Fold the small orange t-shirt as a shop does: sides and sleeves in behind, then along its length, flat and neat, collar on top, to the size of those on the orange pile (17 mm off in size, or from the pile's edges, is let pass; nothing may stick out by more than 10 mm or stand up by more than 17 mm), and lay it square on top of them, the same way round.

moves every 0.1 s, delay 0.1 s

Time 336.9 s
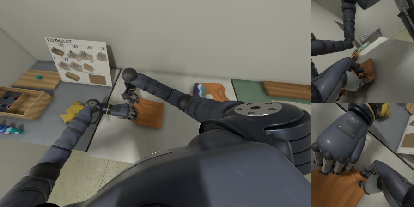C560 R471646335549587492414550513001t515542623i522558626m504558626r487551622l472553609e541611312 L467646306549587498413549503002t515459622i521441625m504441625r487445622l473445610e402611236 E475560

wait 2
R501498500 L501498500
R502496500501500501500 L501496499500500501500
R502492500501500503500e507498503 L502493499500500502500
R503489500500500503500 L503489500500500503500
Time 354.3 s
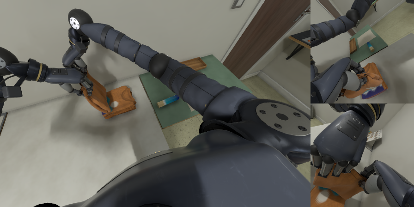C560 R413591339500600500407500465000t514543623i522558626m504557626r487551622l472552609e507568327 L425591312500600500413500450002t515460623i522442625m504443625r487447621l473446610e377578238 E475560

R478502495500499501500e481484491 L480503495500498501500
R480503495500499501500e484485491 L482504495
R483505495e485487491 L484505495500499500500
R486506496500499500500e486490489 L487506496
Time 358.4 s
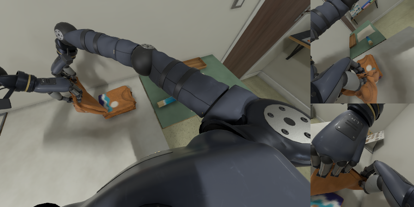C560 R399599335499600500407499462000t514543622i522557626m504557626r487551622l472552609e494555320 L412599308499600499415499447002t515460623i522442625m504443625r487447621l473446610e374579227 E475560

R510509504499499503500e517504514 L510509504499500503500
R513509506499500504500e520505517 L513509506498500503500
R515509506498500504500e523506516 L515508507498500503500
R517508508497500505500e526506516 L516508508498500504500
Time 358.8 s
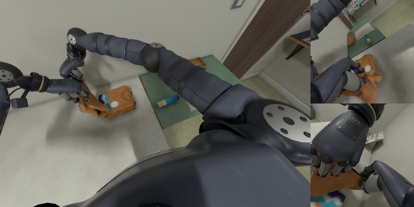C560 R403603337494600498408494462000t514543622i522557626m504557626r487551622l472552609e501557326 L416603310495600497415494447002t515460623i522442625m504443625r487447621l473446610e375580231 E475560

R519508508497500506500e529509516 L518507509497500505500
R520508509497500506500e529512514 L519507509497500506500
R519508509497500507500 L519508508497500506500
R517509508497500507500 L518509508497500505500
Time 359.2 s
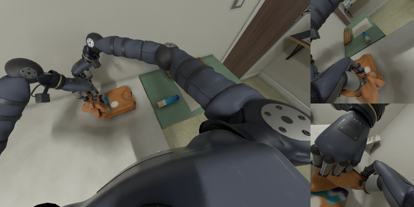C560 R411607341486599494409484462000t514544622i522557626m504557626r487551622l472552609e513561332 L424607314487599492416485448002t515460623i522442625m504443625r487447621l473446610e378581239 E475560

R516510507497500506500 L516509507497500505500
R515511507497500506500 L515510506497500505500
R515512507497500506500 L515511507497499505500
R515512507498499506500 L515513507497500505500
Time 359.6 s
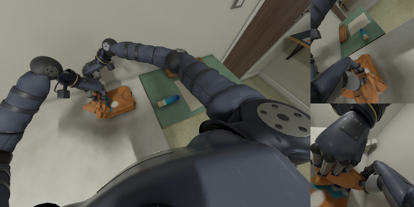C560 R418611344476596490411474464000t514544622i522557626m504557626r487551622l472552609e523568335 L431611317480597487417476449002t515460623i522442625m504443625r487447621l473446610e383582247 E475560

R515513507498499507500 L515513507497500505500
R515513506497500507500 L515513507497500505500
R515513506497500507500 L514513506497500506500
R515513507497500507500 L514513506497500506500
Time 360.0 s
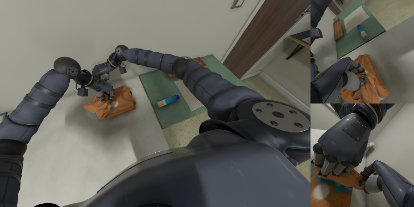C560 R424617347466593486414463464000t514544622i522557626m504557626r487551622l472552609e531576335 L437617320472594482420467450002t515460623i522442625m504443625r487447621l473446610e388584254 E475560

R515514506497500507500 L515513507497500505500
R515514507497500507500 L515513507497500506500
R515514507497500507500 L515513507497500506500
R515514507497500507500 L515513506497500506500
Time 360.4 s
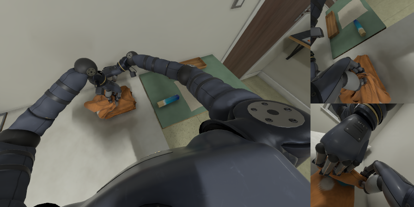C560 R430623350456588482419453466000t514544622i522558626m504557626r487551622l472552609e538584333 L443623323464591477423458452002t515460623i522442625m504443625r487447621l473446610e394585261 E475560

R514514506497500507500 L515513506496500506500
R512513505497500506500 L513512506497500506500
R511512505497500505500 L511511505497500505500
R509509504498500505500 L509509504498500504500r500501500
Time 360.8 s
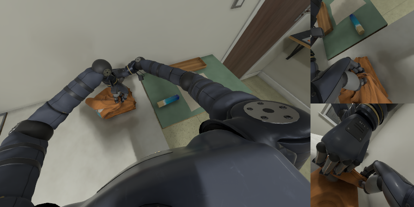C560 R435628352448582478424443469000t514544622i522558626m504557626r487551622l472552609e541591330 L448628326456586473428448454002t515460623i522442625m504443625r487447621l473446610e402585268 E475560

R507507503499500504500 L507507503499500503500
R505505502499500502500 L505504502499500502500
R503502501 L503502501
hold
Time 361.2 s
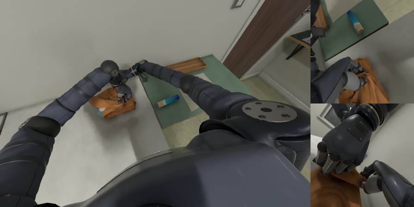C560 R438631354443579476427439470000t514544622i522558626m504557626r487551622l472552609e542594328 L451631327453583470430444456002t515460623i522442625m504443625r487447622l473446610e406585272 E475560

R500500500500500500500 L500501500
hold
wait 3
R501501500500500501500 L501501500499501501500
R502502501 L502502501
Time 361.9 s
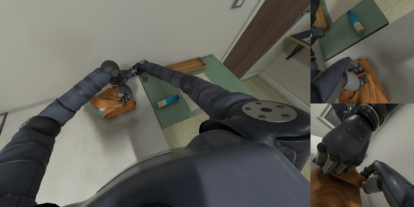C560 R438631354443579476427439470000t514544622i522558626m504557626r487551622l472552609e542594328 L451631327453583470430444456002t515460623i522442625m504443625r487447622l473446610e407585272 E475560

R504504503499501502500 L504504503499501502500
R506506504499501503500 L505506504499501503500
R508507504499501503500 L506506504498501503500
R508507504499501503500 L506506504498501503500
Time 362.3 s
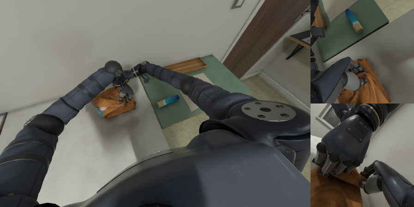C560 R440633355441577476429436471000t514544622i522558626m504557626r487551622l472552609e543596327 L452633328450581470431442458002t515460623i522442625m504443625r487447622l473446610e409585274 E475560

R507506504499501503500 L506506503499501503500
R506506504499501503500 L506505503499501502500
R506505503499501503500 L506505503499501502500
R506505503499501502500 L506505503
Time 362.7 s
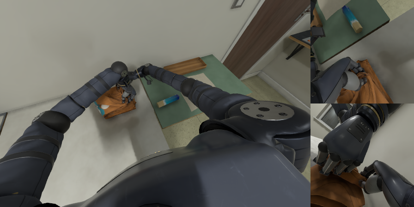C560 R443636357437574476431433473000t514544622i522558626m504557626r487551622l472552609e543598326 L455636330446578468432438460002t515460623i522442625m504443625r487447622l473446610e414585277 E475560

R506504503499500502500 L505504503500500501500
R505503502499500502500 L504503502499500501500
R503502501 L503502501
R502501501 L502501501
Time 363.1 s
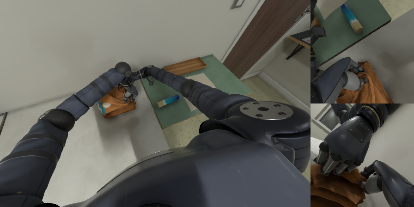C560 R445637358434571475433430475000t514544622i522558626m504557626r487551622l472552609e543599325 L457637331445577468434436462002t515460623i522442625m504443625r487447622l473446610e417585278 E475560

hold
R500500500
hold
hold
R499500500500500501500t503517493i498486495l500501500
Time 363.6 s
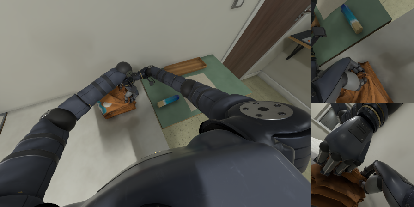C560 R446638358434571475433430475000t514544622i522558626m504557626r487551622l472552609e543599325 L457638331445577468434436462002t515460623i522442625m504443625r487447621l473446610e418585279 E475560

R499499500t502507497i499492497m501496497r500504500l500504500
R499498499t501495501i499499499m501500499r500507500l500506500
R499498499t501490502i500502499m500502499r500508500l500506500
R499498499t501487502i500505499m500505499r500508500l500508500
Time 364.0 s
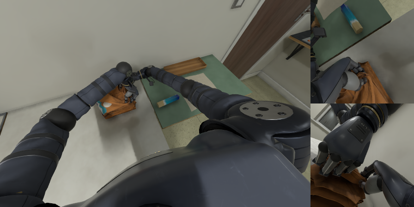C560 R445637358434571475434429475004t514539623i521558625m504558625r487557622l472558609e543599325 L457638331445577468433436462002t515460623i522442625m504443625r487447621l473446610e418585279 E475560

R498498499t501489502i500505500l500507500
R498498500t500493500i500505500m500505500r500506500l500508500
R499498500i500504501m500504501r500505500
R500498500t500497500i500504501m500504501r500505500l500505500
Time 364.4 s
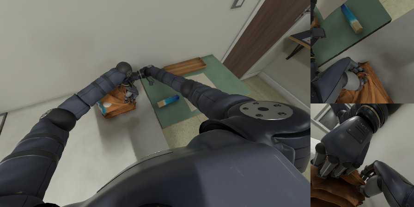C560 R445636358434571475434429475019t515529624i521563625m504563625r487563622l472566609e543599325 L457638331445577468434436462002t515460623i522442625m504443625r487447621l473446610e418585279 E475560

R501498500t500497500i500504500m500504500r500505500l500504500
R503498501t500496500i500504500m500504500r500504500l500504500
R505499502
R507499503499500501500t500497500i500503500m500503500r500503500l500503500
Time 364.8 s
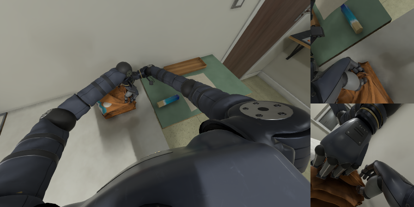C560 R445636359434571475434429475028t515525624i521568625m504568625r487569622l472571609e544599325 L457638331445577468434436462002t515460623i522442625m504443625r487447621l473446610e418585279 E475560

R508499504t500496500i500503500m500504500r500504500l500504500
R509500505i500503500
R509499504t500496500i500503500m500503500r500503500l501503500
R508498504i500503500m500502500r500502500l501502500
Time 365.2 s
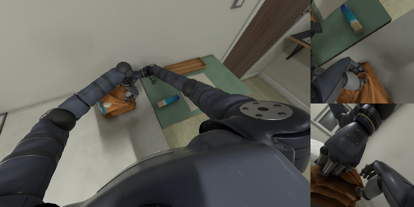C560 R449635360433570475435428476035t515522624i521572625m504572625r487573622l472575609e545598325 L457638331445577468434436462002t515460623i522442625m504443625r487447621l473446610e418585279 E475560

R508498503t500497500i500503500m500503500r500503500l500503500
R508497504
R508497504t500497500i500503500m500503500r500503500l500503500
R505495503501500499500i500502500
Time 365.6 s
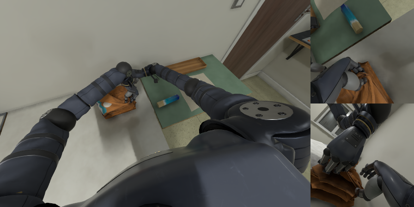C560 R453634362433570475435428476041t515519624i521575625m504575625r487576622l472578609e548598326 L457638331445577468433436462002t515460623i522442625m504443625r487447621l473446610e418585279 E475560

R502494501501500498500t500497500i500502500m500502500r500502500l500502500
R499493499501500497500
R498491499501500497500t500498500i500502500m500502500r500502500l500502500
R497488499501500496500
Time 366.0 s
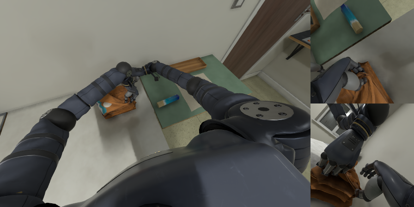C560 R453631362436573476432431474047t514516624i521577625m504578625r487578622l472580609e551596327 L457638331445577468434436462002t515460623i522442625m504443625r487447621l473446610e418585279 E475560

R497487499501500496500i500502500r500502500l500502500
R497489499501500497500m500501500
R498493498501500498500
hold
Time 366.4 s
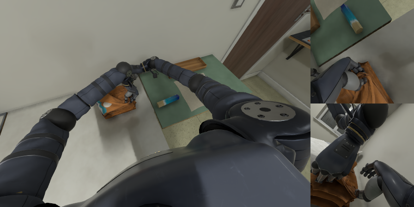C560 R452627362439576477429435473049t514515624i521579625m504579625r487580622l472582609e552594329 L457638331445577468434436462002t515460623i522442625m504443625r487447621l473446610e418585279 E475560

hold
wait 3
L500500499t502480491i498512495
Lt501489496i499508498m500504499r500498500l500498500
Lt500501500i499501500m500499500r500494500l500495500
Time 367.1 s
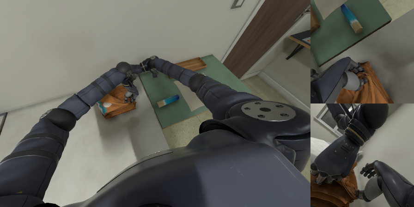C560 R452627362439576477429435473049t514515624i521579625m504579625r487580622l472582609e553593329 L457638331445577468433436462002t515460623i522442625m504443625r487447621l473446610e418585279 E475560

Lt500505501i500499500r500494500l500495500
Lt500507501i500497500m500497500r500494500l500494500
L501500500t500506501i500497500m500497500l500495500
L502500500t500506500i500497500m500496500r500496500l500495500
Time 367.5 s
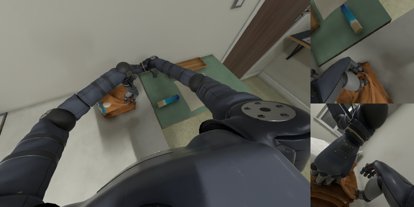C560 R452627362439576477429435473049t514515624i521579625m504579625r487580622l472582609e553593329 L457638331445577468434436462009t515465624i521441625m504441625r487441621l473440610e418585278 E475560

L503500501t500502500
L503500501i500498500m500496501l500498500
L504500502i500499500m500496501
L506500502t500501500i500499500m500495501r500498500l500499500
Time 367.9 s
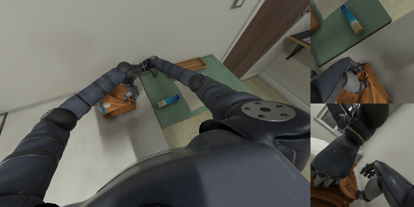C560 R452627362439576477429435473049t514515624i521579625m504579625r487580622l472582609e553593329 L458638332445577468434436462016t515469625i521438625m504439625r487438621l473435610e419585279 E475560

L507500503t500501500i500499500m500495501
L507500503m500495501l500498500
L507500503i500499500m500495501
L508500503t500501500i500498500m500495501r501499500e507495505
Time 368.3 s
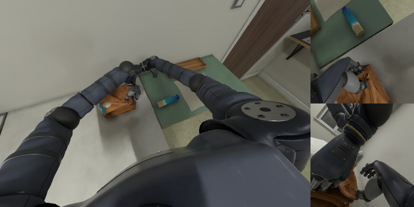C560 R452627362439576477429435473049t514515624i521579625m504579625r487580622l472582609e553593329 L461637333445577468434436462018t515470625i521437625m504436625r487436621l473434610e421585280 E475560

L508500504i500499500m500495500e506492506
L508500504t500502500i500498500m500495500r500498500l500499500e506493506
L509499504i500499500m500499500e506493505
L509498504501500499500t500502500l500498500e505493505
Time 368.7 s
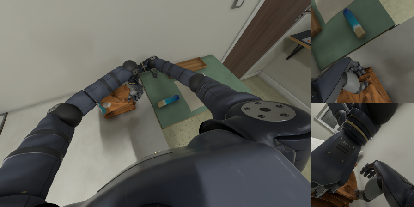C560 R452627362439576477429435473049t514515624i521579625m504579625r487580622l472582609e553593329 L465638334444577468434436462022t515471625i521435625m504433625r488435622l473433610e424582283 E475560

L509498503501500498500i500499500r500499500e503494504
L507496501501500498500t500502500i500498500m500501500r500499500l500498500e500494503
L505495500502500498500r500499500e496494501
L503493497502500497500t500502500i500498500r500498500l500498500e491495499
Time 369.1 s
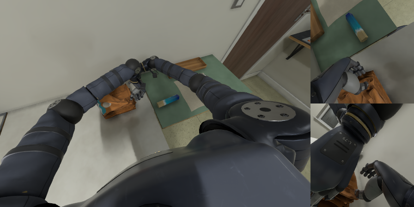C560 R452627362439576477429435473049t514515624i521579625m504579625r487580622l472582609e553593329 L469636336446578469432438461025t515473625i521434625m504432626r487433622l473431610e426579284 E475560

L502489494502500496500
L501486492503500495500t500502500i500498500m500498500r500498500l500498500
L502483491503500494500
L502483490503500494500t500502500i500498500m500498500r500498500l500498500
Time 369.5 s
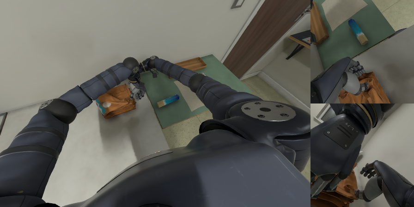C560 R452627362439576477429435473049t514515624i521579625m504579625r487580622l472582609e553593329 L470632334451582472429443459028t515475625i521432625m504432625r487431622l472429610e420578283 E475560

L502484489503500495500
L500486489503500495500t501502500m500498500r500498500l500498500
L497486488502500494500i500499500m500499500
L494487486502500494500i500499500m500498500
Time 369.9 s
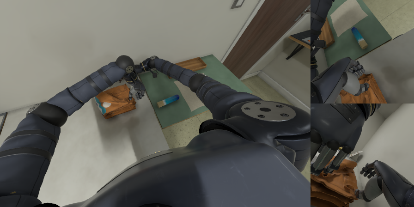C560 R452627362439576477429435473049t514515624i521579625m504579625r487580622l472582609e553593329 L471624329459588477424453456032t515477624i521430625m504429625r487429622l472427610e411578279 E475560

L492488485503500495500t500501500i500499500r500499500l500499500
L489489483503500495500t500501500i500499500r500499500l500499500
L487489482502500495500i500499500
L486490482502500495500t500502500i500499500m500499500r500499500l500499500
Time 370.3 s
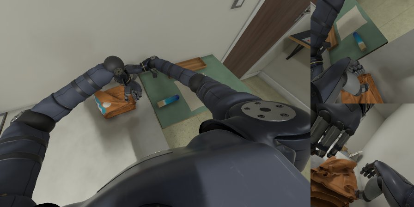C560 R452627362439576477429435473049t514515624i521579625m504579625r487580622l472582609e553593329 L468620323465592481420460454034t515478624i521429625m504428626r487428622l472426610e404579274 E475560

L487492483502500495500i500499500
L489494486502500496500t500501500
L493496491
L496498496500500499500
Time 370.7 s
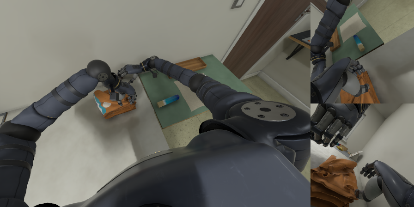C560 R452627362439576477429435473049t514515624i521579625m504579625r487580622l472582609e553593329 L463616316472595485418468453037t515479624i521427625m504427626r487427622l472425610e395581265 E475560

L499499499
hold
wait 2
R499500499
R498500499t501501500i500499500m500499500r500498500l500498500
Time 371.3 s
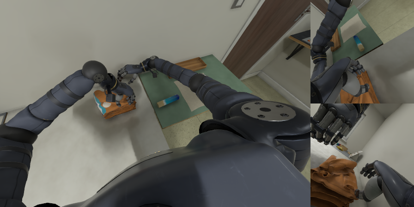C560 R452627362439576477429435473049t514515624i521579625m504579625r487580622l472582609e553593329 L462616315473595485417469453037t515479624i521427625m504427626r487427622l472425610e394581264 E475560

R497500497500499499500m500498500
R496500495t500503500i500497500m500497500r500497500l500497500
R494501493500499500500t500507500i500497500
R493502492500499500500t500503500i500497500m500497500r500497500l500497500
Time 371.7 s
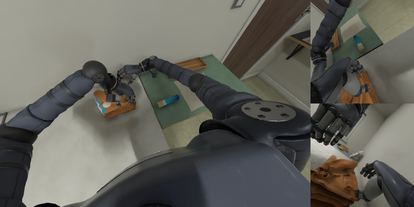C560 R451627361440577477428436473047t515516624i521578625m504578625r487578622l472580609e552593329 L462616315473595485417469453037t515479624i521427625m504427626r487427622l472425610e394581264 E475560

R492502491500498500500t500504500i500497500
R491502491t501511498i500493499m500495499r500496500l500497500
R491502491500498500500t500502500i500498500m500499500
R491501491t501509498i500494499m500496499r500497500l500497500
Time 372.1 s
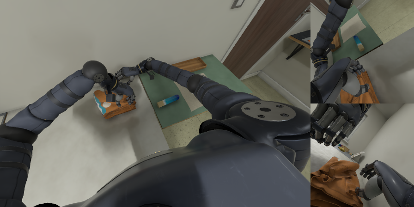C560 R447628357441577476429436471036t515522624i521573625m504574625r487575622l472577609e550594329 L462616315473595485417469453037t515479624i521427625m504427626r487427622l472425610e394581264 E475560

R490501492500499500500t500499500i500499500m500499500
R490502491500498500500t500507499i500495500m500497500r500498500l500497500
R491502492t499498501i500501500m500500501
R491502492500498500500t500506499i500496499m500498499r500498500l500498500
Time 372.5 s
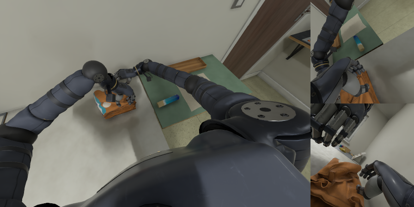C560 R443629352441577474430436469025t516529623i521568625m504571625r487571622l472573609e547595328 L462616315473595485417469453037t515479624i521427625m504427626r487427622l472425610e394581264 E475560

R490505492500498501500t500498501i500499500m500499500
R490508492500498501500t500505499i500496499m500498499r500498500l500498500
R491510492t500498501i500502501m500500501
R491510493500499501500t500507499i500497500m500498500
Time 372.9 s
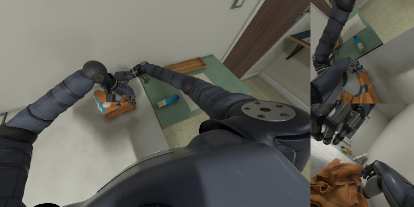C560 R439631349442576472431435467023t515530623i521567625m504570625r487570622l472572609e543596327 L462616315473595485417469453037t515479624i521427625m504427626r487427622l472425610e394581264 E475560

R491508493500498501500t500494501i500502501
R491506494499498501500
R491504494
R491503494500499501500
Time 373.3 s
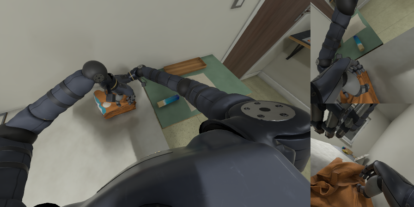C560 R435634346441575470433434466024t515528624i521567625m504568625r487569622l472571609e538597325 L462616315473595485417469453037t515479624i521427625m504427626r487427622l472425610e394581264 E475560

R491502494500499501500
R491500495
R492499496
R492500496
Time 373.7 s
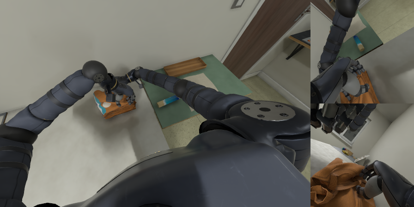C560 R430635343441574469434433466027t515525624i521568625m504568625r487569622l472571609e534597324 L462616315473595485417469453037t515479624i521427625m504427626r487427622l472425610e394581264 E475560

R494500497
R496499498
R497499498
R498500498
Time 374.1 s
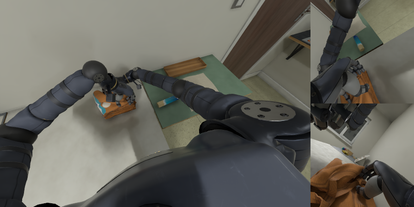C560 R428635342441574469434433466027t515525624i521568625m504568625r487569622l472571609e532597324 L462616315473595485417469453037t515479624i521427625m504427626r487427622l472425610e394581264 E475560

R499500499
hold
hold
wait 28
R499501500m500501500r500495500l501495500
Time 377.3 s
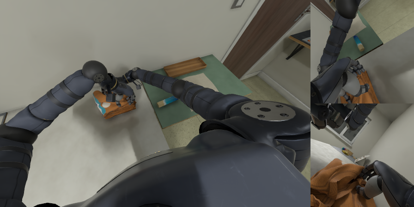C560 R428635342441574469434433466027t515525624i521568625m504568625r487569622l472571609e532597324 L462616315473595485417469453037t515479624i521427625m504427626r487427622l472425610e394581264 E475560

R499503500t500508499i500496499m500499500r500494500
R499503499t501516496i500492498m500496499l500495500
R499503499t502521494i500489497m500495499
R498502499i499491498m500495499r500498500l500498500
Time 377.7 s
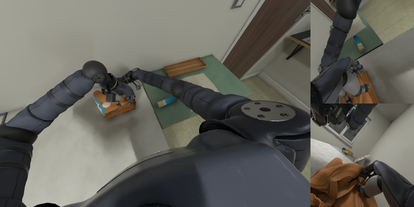C560 R427636342441574469434433466013t516535622i521562624m504566624r487563622l472565609e531598323 L462616315473595485417469453037t515479624i521427625m504427626r487427622l472425610e394581264 E475560

R498502499499500501500t501509497m500496499r500498500l500497500
R497502499i500495499m500496499r500497500l500497500
R497502499500500501500t500506499r500497500l500497500
R498500499t500506498i500494498m500497500r500497500l500498500
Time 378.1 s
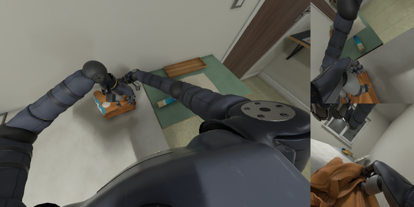C560 R426637341440573468435432466000t516544620i521558624m504561623r487560622l472562609e529598323 L462616315473595485417469453037t515479624i521427625m504427626r487427622l472425610e394581264 E475560

R499500499i499493498l500498500
Rt501507498i499492498m500497500r500498500l500497500
Rr500498500
Ri500491498m500497500r500498500
Rt502508497r500497500l500498500
Rt502509497i500490497m500497500
